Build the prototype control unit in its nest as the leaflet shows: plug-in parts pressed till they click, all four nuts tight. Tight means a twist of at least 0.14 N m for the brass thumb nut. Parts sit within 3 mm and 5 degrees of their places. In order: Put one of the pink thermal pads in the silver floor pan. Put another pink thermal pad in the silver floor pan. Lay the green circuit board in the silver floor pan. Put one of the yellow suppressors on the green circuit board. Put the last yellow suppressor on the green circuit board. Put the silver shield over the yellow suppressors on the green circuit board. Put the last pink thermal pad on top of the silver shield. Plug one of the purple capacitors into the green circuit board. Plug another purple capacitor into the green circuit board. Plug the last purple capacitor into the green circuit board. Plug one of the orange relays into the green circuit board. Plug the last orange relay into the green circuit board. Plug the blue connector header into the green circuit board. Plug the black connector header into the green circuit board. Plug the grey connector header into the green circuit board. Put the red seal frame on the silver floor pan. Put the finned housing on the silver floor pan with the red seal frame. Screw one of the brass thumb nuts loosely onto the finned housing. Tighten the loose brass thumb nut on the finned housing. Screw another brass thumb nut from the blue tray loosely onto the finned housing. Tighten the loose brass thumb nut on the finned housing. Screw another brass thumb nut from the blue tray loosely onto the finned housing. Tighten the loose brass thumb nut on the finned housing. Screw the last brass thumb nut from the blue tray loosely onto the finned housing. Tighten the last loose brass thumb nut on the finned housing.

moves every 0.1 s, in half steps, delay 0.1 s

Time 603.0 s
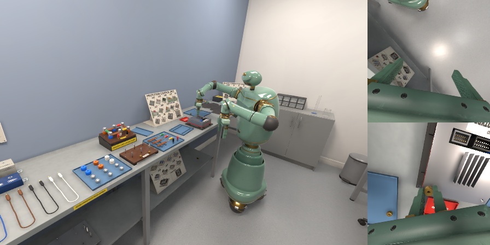C521 R548639665499600500460500408018e590568722 L579628528500600500507500400110e634584482

R500500500498614500500
R500500500498614500500
R500500500498600500500
R500500500498578502500
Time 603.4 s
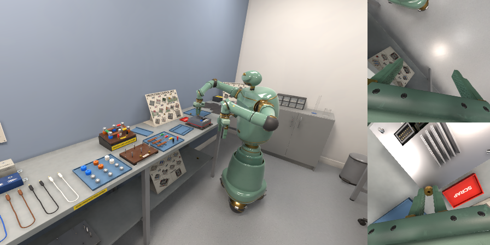C521 R548639665500600500405500469018e590563720 L579628528500600500507500400110e634584482

R502500500498560502500e503462481
R500500500500538500500e504454479
R500500502500516500500
hold
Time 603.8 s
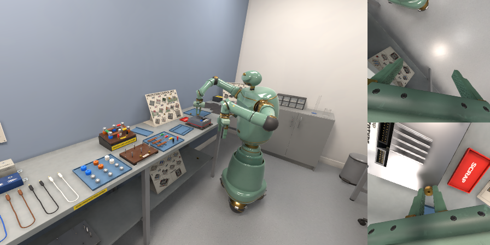C521 R548639665499600500400499506018e591556717 L579628528500600500507500400110e634584482

hold
R500500500500500500514
R500500500500500500510
hold
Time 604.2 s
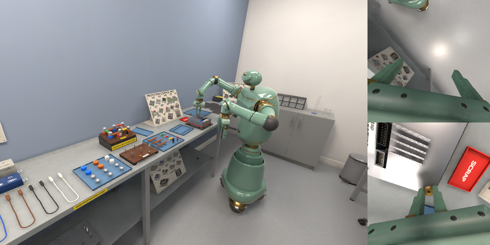C521 R548639665499600500400499507028e591556717 L579628528500600500507500400110e634584482

hold
R502498500500498500500
R502496500500472500500
R502496502502440502500
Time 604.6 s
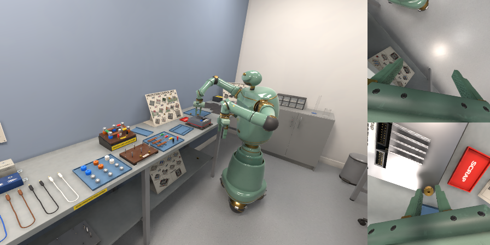C521 R548639665500600500400500499028e591557717 L579628528500600500507500400110e634584482

R500496502502412502500
R500498500502396500500
R500500500502388500500
R502500500502386500500
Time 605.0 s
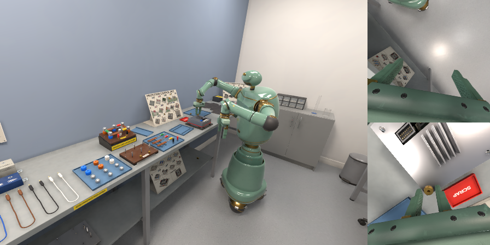C521 R548638665499600500427499432028e591562720 L579628528500600500507500400110e634584482

R502500500502386500500
R500498500502384500500
R500498500502386500500
R502500500502386500500
